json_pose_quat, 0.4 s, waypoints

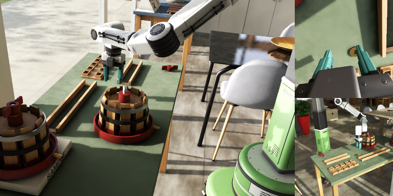R 758 -203 89, 0 0 -100, 89 -45 -1, 56. Base. Camera 896 1100 692, -20 -86 -47, -98 19 7
{"arm": {"position": [0.758, -0.203, 0.089], "rotation": [0.003, -0.853, -0.522, 0.001], "gripper": 0.056}, "base": [0.000, 0.000, 0.000]}

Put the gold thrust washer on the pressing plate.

{"arm": {"position": [0.762, -0.263, 0.045], "rotation": [-0.001, -0.853, -0.522, 0.000]}}
